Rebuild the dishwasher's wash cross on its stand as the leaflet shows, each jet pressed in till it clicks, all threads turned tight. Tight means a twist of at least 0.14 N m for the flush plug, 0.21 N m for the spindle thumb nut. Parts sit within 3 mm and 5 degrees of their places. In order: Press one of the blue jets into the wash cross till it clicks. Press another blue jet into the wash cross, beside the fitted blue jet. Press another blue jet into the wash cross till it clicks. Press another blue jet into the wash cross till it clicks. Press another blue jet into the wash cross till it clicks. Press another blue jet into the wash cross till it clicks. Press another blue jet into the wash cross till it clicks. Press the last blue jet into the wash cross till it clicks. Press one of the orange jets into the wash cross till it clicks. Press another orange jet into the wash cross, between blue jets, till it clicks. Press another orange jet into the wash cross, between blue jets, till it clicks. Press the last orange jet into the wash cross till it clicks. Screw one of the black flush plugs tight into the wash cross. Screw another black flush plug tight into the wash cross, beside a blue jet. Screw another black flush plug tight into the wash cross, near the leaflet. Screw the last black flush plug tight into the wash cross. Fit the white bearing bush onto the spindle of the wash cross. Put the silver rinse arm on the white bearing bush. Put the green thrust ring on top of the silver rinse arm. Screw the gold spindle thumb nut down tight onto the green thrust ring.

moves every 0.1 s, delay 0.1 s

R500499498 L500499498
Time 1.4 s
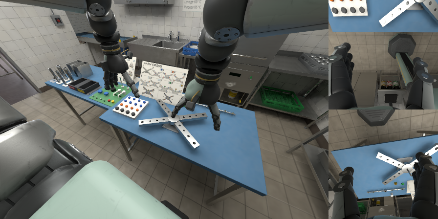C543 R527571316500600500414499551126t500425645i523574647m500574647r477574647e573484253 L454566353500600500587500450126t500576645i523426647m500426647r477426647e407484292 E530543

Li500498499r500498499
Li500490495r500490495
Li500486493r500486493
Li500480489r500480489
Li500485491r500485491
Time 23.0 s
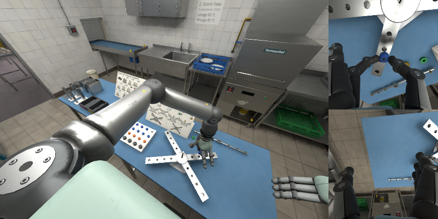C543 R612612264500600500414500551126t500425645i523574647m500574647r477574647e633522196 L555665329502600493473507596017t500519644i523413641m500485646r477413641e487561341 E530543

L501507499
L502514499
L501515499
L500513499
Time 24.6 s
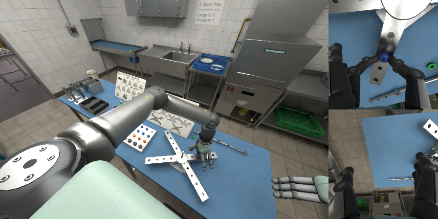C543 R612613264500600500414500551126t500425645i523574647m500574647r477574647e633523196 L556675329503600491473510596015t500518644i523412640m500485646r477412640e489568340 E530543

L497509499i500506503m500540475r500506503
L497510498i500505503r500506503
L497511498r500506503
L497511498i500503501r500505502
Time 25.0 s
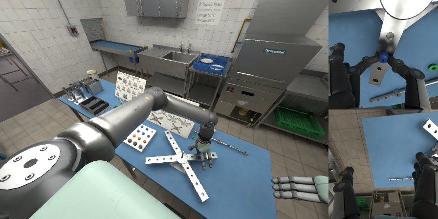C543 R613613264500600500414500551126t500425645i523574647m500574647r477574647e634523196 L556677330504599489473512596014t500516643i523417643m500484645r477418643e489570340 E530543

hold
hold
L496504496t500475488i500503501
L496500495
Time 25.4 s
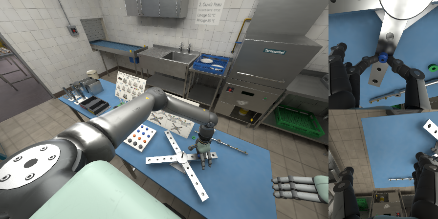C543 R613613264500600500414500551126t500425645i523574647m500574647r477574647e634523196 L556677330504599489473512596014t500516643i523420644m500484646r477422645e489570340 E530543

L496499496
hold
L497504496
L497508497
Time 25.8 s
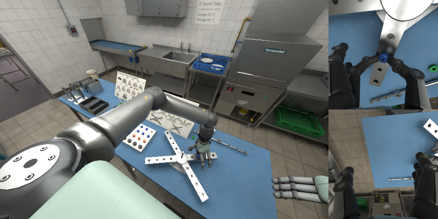C543 R612613263500600500414500551126t500425645i523574647m500574647r477574647e633523195 L555676329504599489473512596015t500517643i523422645m500485646r477422645e487569340 E530543

L497510497
L497512497
L497512496
L497512496
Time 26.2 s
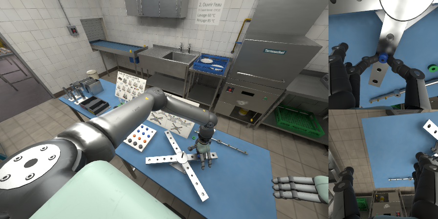C543 R613613264500600500414500551126t500425645i523574647m500574647r477574647e634523196 L556677330504599489473511596014t500516642i523422645m500484646r477422645e488570340 E530543

hold
hold
L497507496t500482492m500533482
L497503496t500494498m500512496
L497500496t500500499m500500501
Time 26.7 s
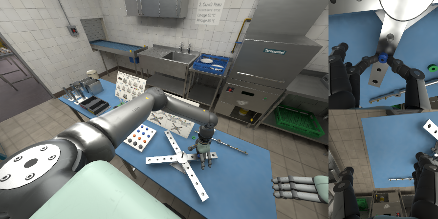C543 R613613264500600500414500551126t500425645i523574647m500574647r477574647e634523196 L556677330504599490473511596015t500516642i523422645m500484646r477422645e489570340 E530543

L497497497t500499500
L499493497m500501500
L500490498500500500500t500500501i500476485m500508497r500476485e504492500
L500491498503500501500t500489496i500480488m500524488r500480488
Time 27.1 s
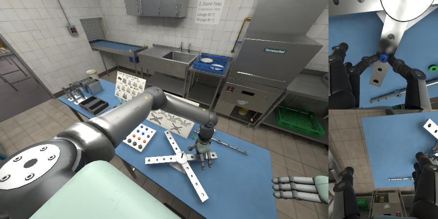C543 R612612263500600500414500551126t500425645i523574647m500574647r477574647e633523195 L556675328503599488473512596018t500519643i523421645m500483647r477421644e488568340 E530543

L500495499505500502500t500489496i500489493m500523489r500489494
L500500500t500489496i500502501m500517492r500503502
L499503500t500506503i500493495m500487507r500494495
L498505500t500503504m500487507
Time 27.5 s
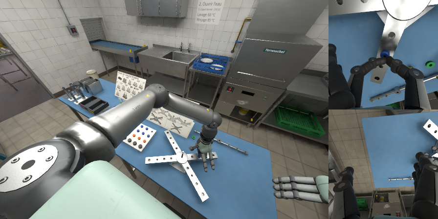C543 R612612264500600500414500551126t500425645i523574647m500574647r477574647e633522196 L556673329501600493473507596000t500513641i523406635m500500640r477405635e490566340 E530543

L497506500t500499501i500495496m500499502r500494495
L497506499t500491497i500502502m500513495r500503502
Lt500495498i500504503m500507498r500506505
Lt500498499m500501501r500506505
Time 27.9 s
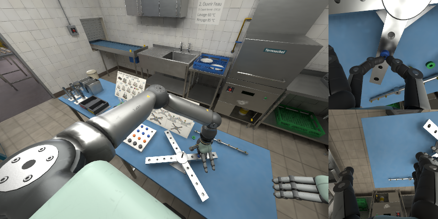C543 R612612264500600500414500551126t500425645i523574647m500574647r477574647e633522196 L557674329502600493473507596002t500515644i523401632m500496642r477400631e490566340 E530543

Lr500505504
L498503498t500499500i500502501m500496503
L498499498t500502501i500499500m500491504r500499499
L498492498t500508501i500496497m500482505r500494495
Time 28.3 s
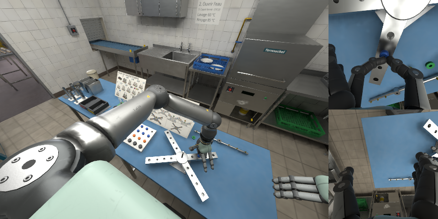C543 R612612264500600500414500551126t500425645i523574647m500574647r477574647e633522196 L556674329502600493473507596000t500514643i523404634m500499641r477406637e490566339 E530543

L498481498t500512501i500494495m500478504r500491493
L496473502i500495496m500483502
L487475515m500490501
L476483530r500499499
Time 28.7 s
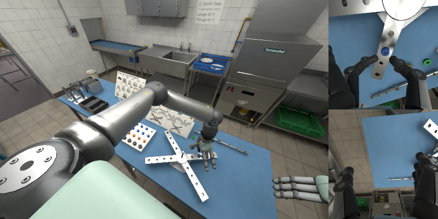C543 R612612264500600500414500551126t500425645i523574647m500574647r477574647e633522195 L555667329502600493473507596027t500524644i523399631m500479646r477398630e488562341 E530543

L469493540
L465502544500501500500e473495510
L462506543r500498498e473497509
L460507540r500498498e470497507
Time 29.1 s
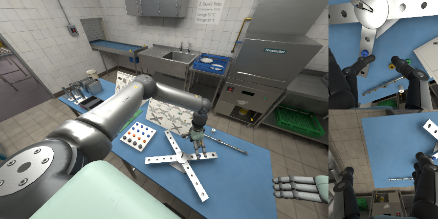C543 R612612264500600500414500551126t500425645i523574647m500574647r477574647e633522196 L544663345501600493473507596034t500527645i523397629m500475646r477399631e476559346 E530543

L456507536
L453506533
L450506528
L448507525
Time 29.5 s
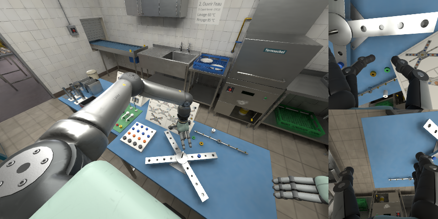C543 R612612263500600500414500551126t500425645i523574647m500574647r477574647e633523195 L525667361501600493474507596034t500527645i523397629m500475646r477399631e462558349 E530543

L447507524
L448506523
L447506523e469498498
L448507523r500497497e472498496
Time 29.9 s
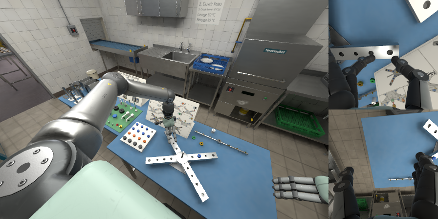C543 R613612263500600500414500551126t500425645i523574647m500574647r477574647e634523195 L503670372501600492474508596034t500527645i523397629m500475646r477399631e445558349 E530543

L448506523501500500500e474500497
L448506522e476501496
L450506522e480503496
L453506521e485503496
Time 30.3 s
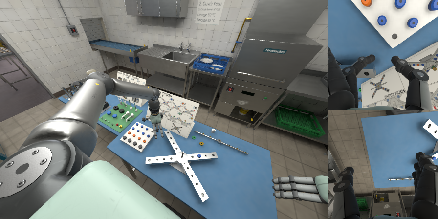C543 R613612263500600500414500551126t500425645i523574647m500574647r477574647e634523195 L480673382501600493474507596034t500527645i523397629m500475646r477399631e432557348 E530543

L462505516e489506497
L472503512e491508496
L485501506
hold
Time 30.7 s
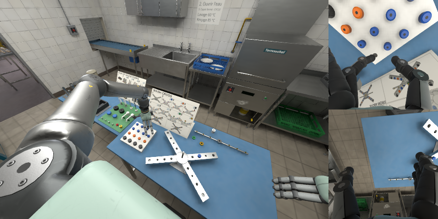C543 R613612263500600500414500551126t500425645i523574647m500574647r477574647e634522195 L463675390502600493474507596034t500527645i523397629m500475646r477399631e426559346 E530543

hold
hold
hold
hold
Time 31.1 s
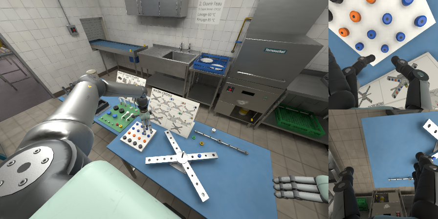C543 R613611264500600500414500551126t500425645i523574647m500574647r477574647e634522195 L462675390501600493474507596034t500527645i523397629m500475646r477399631e425559346 E530543

L499507498501500499500m500501500r500498498
L498514497t500497500i500501501m500506499r500499499
L498515497t500499500i500500499m500501500r500498498
L500513498t500498500i500500499m500502500
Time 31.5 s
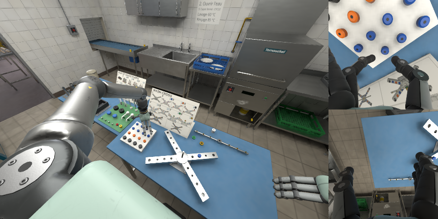C543 R613611264500600500414500551126t500425645i523574647m500574647r477574647e634522195 L462678390502600493474507596032t500526645i523398629m500476646r477400631e425561345 E530543

L500512498i500499499m500499500r500496496
L500511499m500501500r500497497
L500510499t500496500m500504500
L499509498
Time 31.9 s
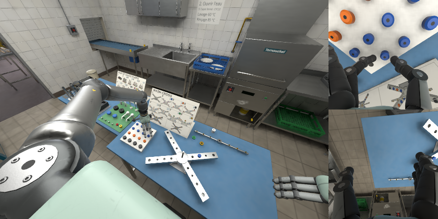C543 R613611264500600500414500551126t500425645i523574647m500574647r477574647e634522195 L462684390502600493474507596029t500525645i523400632m500478646r477400632e427564346 E530543

L499505499t500496500m500504500
Lt500497501m500504501
Lt500497501m500504501
Lt500496500m500505500
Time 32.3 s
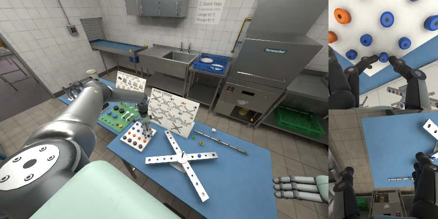C543 R613611264500600500414500551126t500425645i523574647m500574647r477574647e634522196 L462686390502600494474506596020t500520645i523399631m500483647r477401632e428566346 E530543

Lt500499500m500503499
Lt500496498i500500499m500508496r500498498
L500501497t500492497i500503503m500513494r500502501
L500495497t500491497i500506505m500514494r500505504
L500487498i500507505m500513495r500506504
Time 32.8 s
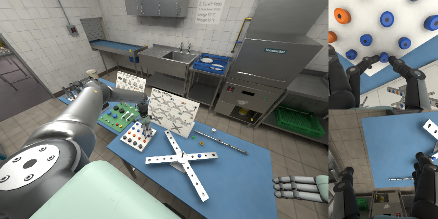C543 R613611264500600500414500551126t500425645i523574647m500574647r477574647e634522195 L462686390502600494474506596017t500520644i523402633m500485646r477404635e428566346 E530543

L501475498t500491497i500507505r500504503
L505468494t500494498i500506504m500508497r500502502
L519468484t500496499i500506504m500504499r500499499
L534472473i500504502m500505499r500498498
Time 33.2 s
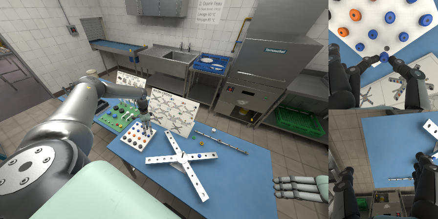C543 R613611263500600500414500551126t500425645i523574647m500574647r477574647e634522195 L464675388502600494474506596017t500520644i523410639m500485646r477411640e424561345 E530543

L542473467t500495499i500503502m500508498r500499499e508487504
L544474465t500497499m500506498r500502501e512487504
L545475465499500500500i500502501r500503502
L544476465i500500499
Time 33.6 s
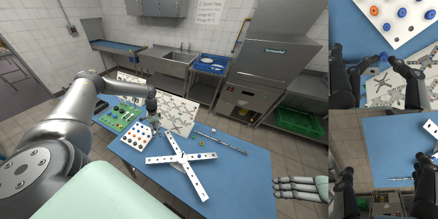C543 R613612264500600500414500551126t500425645i523574647m500574647r477574647e634522195 L482665374502600494474506596018t500520645i523413641m500484647r477411639e425555346 E530543

L544475466t500496499i500499499m500506498r500502501
L544476465i500501500m500505498
L545478464i500501500e532491506
L545481464r500501500e537490505
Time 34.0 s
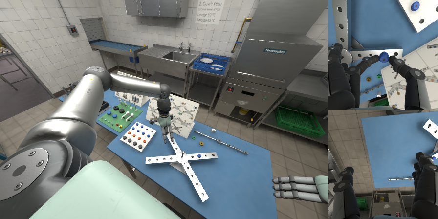C543 R613612264500600500414500551126t500425645i523574647m500574647r477574647e634522195 L505653358502600494474506596018t500520645i523415641m500484646r477414641e437551349 E530543

L546487464m500506498
L546495463i500499500
L546505463
L545513465r500499500
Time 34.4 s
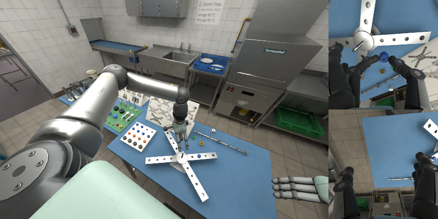C543 R613613264500600500414500551126t500425645i523574647m500574647r477574647e634523196 L523651344502600494474507596018t500520645i523414641m500484646r477415641e451551350 E530543

L542521467499499500500
L537526470
L529524477500500499500e535516491
L519519484t500495498i500502501m500508497r500502501
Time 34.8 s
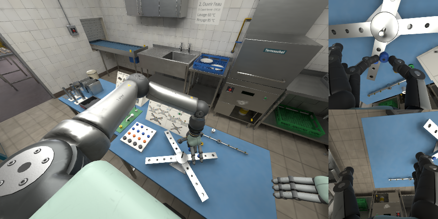C543 R612613264500600500414500551126t500425645i523574647m500574647r477574647e633522196 L541661331502600493473507596018t500520645i523414641m500484646r477413641e471558347 E530543

L508510492i500503502m500506498r500503501
L501502497t500496499i500502501r500502501
Li500499500
Lr500498499
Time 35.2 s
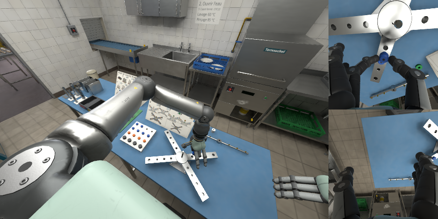C543 R612611264500600500414500551126t500425645i523574647m500574647r477574647e633522195 L545663328502600493473507596018t500520644i523416642m500484646r477416642e477560345 E530543

Li500498499
hold
L499500500
hold
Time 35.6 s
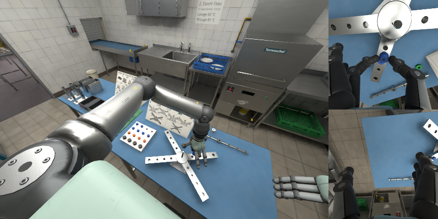C543 R612611264500600500414500551126t500425645i523574647m500574647r477574647e633522195 L545664328502600493473507596018t500520645i523414641m500484646r477415641e477560345 E530543

hold
hold
L497509500
L497518501
L498519500
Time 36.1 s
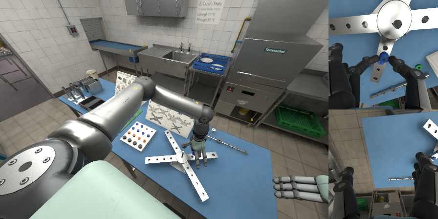C543 R612611264500600500414500551126t500425645i523574647m500574647r477574647e633522195 L544667328502600493473507596018t500520645i523414641m500484646r477414641e478563345 E530543

L498515500
L498512499
L499509499
L498505500
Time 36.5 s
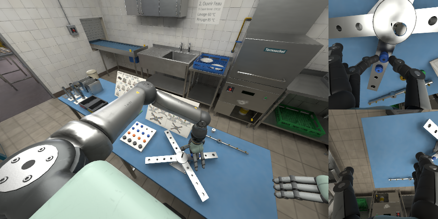C543 R612611264500600500414500551126t500425645i523574647m500574647r477574647e633522195 L544672328502600493473507596018t500520645i523414641m500484646r477414641e478566344 E530543

Lt500495498i500501500m500507498r500501501
L498501500t500494498i500503501m500509498r500504502
Lt500493498i500504502m500510497r500505502
L498501500t500490496m500516494r500503501
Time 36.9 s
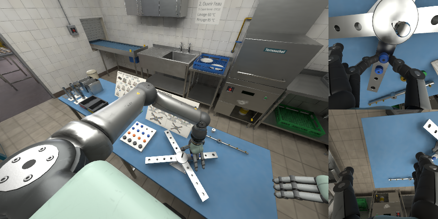C543 R612611264500600500414500551126t500425645i523574647m500574647r477574647e633522196 L544674328502600493473507596017t500519644i523416642m500484646r477417643e478567344 E530543

L498503499501500501500t500481492i500501500m500529486r500499500
L498505499t500473486i500501500m500540475r500499500
L498506499i500502501m500540475r500502501
L498507500501500500500t500473486i500503502m500540475
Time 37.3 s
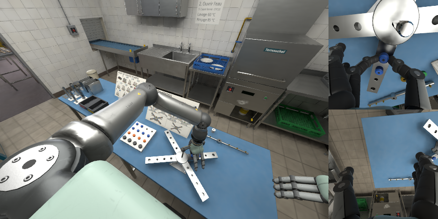C543 R612611264500600500414500551126t500425645i523574647m500574647r477574647e633522196 L545675328502600494473506596015t500517643i523418643m500485646r477417643e479567344 E530543

L497508500r500503501
L497509499r500503501
hold
Lt500475488i500501500m500541474
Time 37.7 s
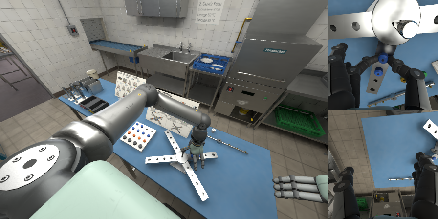C543 R613611264500600500414500551126t500425645i523574647m500574647r477574647e633522196 L545676329502600495473505596014t500516643i523421645m500485646r477421644e480568344 E530543

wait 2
L497505499t500481491m500533482
L497502499t500493498m500512496
L497499499t500501500m500500501
L497495499
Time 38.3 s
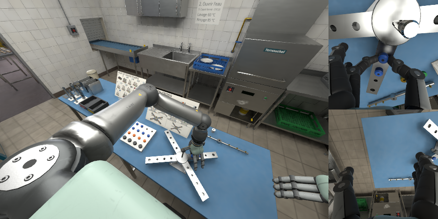C543 R613611264500600500414500551126t500425645i523574647m500574647r477574647e633522196 L545675328502600495473505596016t500517643i523422645m500484646r477422645e480568344 E530543

L497492499t500499500m500501500
L498489498t500500501i500476485m500508497r500476485
L499491499499500500500t500492498i500481489m500520492r500480489
Lt500490497i500491495m500521491r500491495
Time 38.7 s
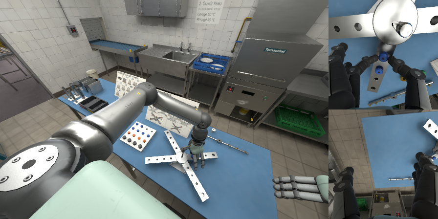C543 R612611264500600500414500551126t500425645i523574647m500574647r477574647e633522195 L544673327502600495473505596016t500518643i523417642m500484647r477417643e479566344 E530543

L499500500t500489496i500504503m500517492r500504503
L499502500t500504503i500493494m500489505r500493494
L498505500t500505502m500490505
L498506499t500496499i500495496m500504499r500495496
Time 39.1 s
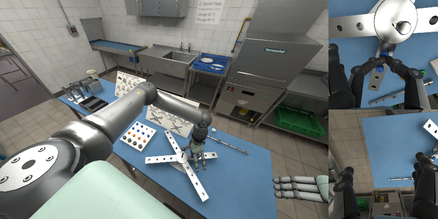C543 R612611264500600500414500551126t500425645i523574647m500574647r477574647e633522195 L544672328501600494473506596000t500513642i523406636m500498642r477406636e479566344 E530543

L498506498t500496499i500503502m500501501r500502502
L498505499t500497499i500506505m500501501r500505504
L498504499499500500500t500498500i500506504m500498503
Li500504503m500498502
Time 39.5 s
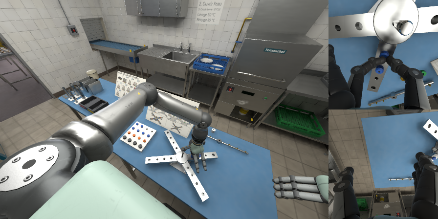C543 R612611264500600500414500551126t500425645i523574647m500574647r477574647e633522196 L545673328501600494473506596000t500515644i523403634m500498641r477402633e479567344 E530543

Li500503502r500503502
L497503499r500503502
L497499499t500501500i500499499m500493504r500501500
L498492499t500507501i500494495m500484505r500495496e501493500
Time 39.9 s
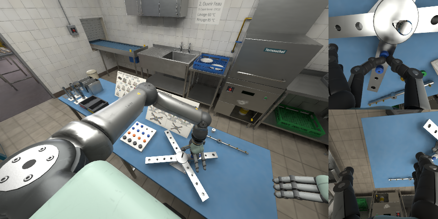C543 R612611264500600500414500551126t500425645i523574647m500574647r477574647e633522196 L545673328502600493473507596000t500515644i523407637m500498642r477406636e479567344 E530543

L498479499t500511501i500491493m500478504r500491493e498485502
L496467500t500511501i500492494m500482502e495480504
L485460506500499500500e482477508
L473459514t500504500i500498498e469474510
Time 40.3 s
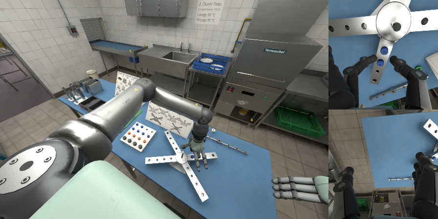C543 R612613263500600500414500551126t500425645i523574647m500574647r477574647e633523196 L543664328502600493473507596029t500524645i523399630m500477646r477399630e477562345 E530543

L460470523500498500500
L450484529500497500500
L445493531500496500500
L445497531500497500500
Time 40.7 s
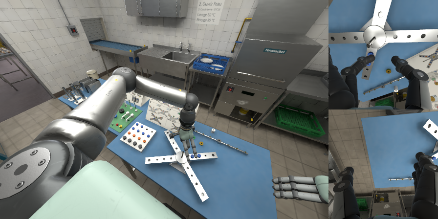C543 R612612264500600500414500551126t500425645i523574647m500574647r477574647e633522195 L522652341502600494468507595035t500527645i523398629m500475647r477398630e452553350 E530543

L447503530500497500500e451497499
L447508530500497500500e454499495
L448514530500497500500e458504494
L449519529500496501500e465508492
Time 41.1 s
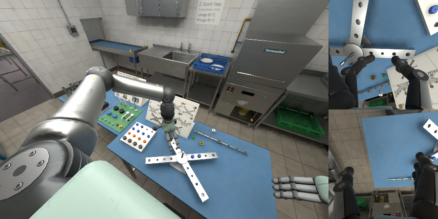C543 R613612264500600500414500551126t500425645i523574647m500574647r477574647e634523195 L499656354503600493464507593035t500527645i523398629m500475647r477398630e431553348 E530543

L451525528501496500500e470510493
L452528527501497500500e474511492
L454528526500497500500e479512492
L457527524500497500500e484511493
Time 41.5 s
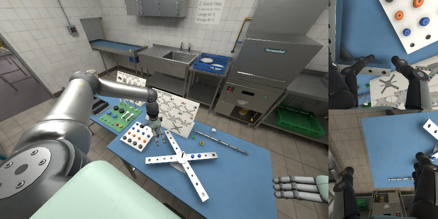C543 R613611264500600500414500551126t500425645i523574647m500574647r477574647e634522195 L481666364503600493460507591035t500527645i523398629m500475647r477398630e421555345 E530543

L464523520501497500500e491507496
L474516514e493505496
L486507507
L495502501
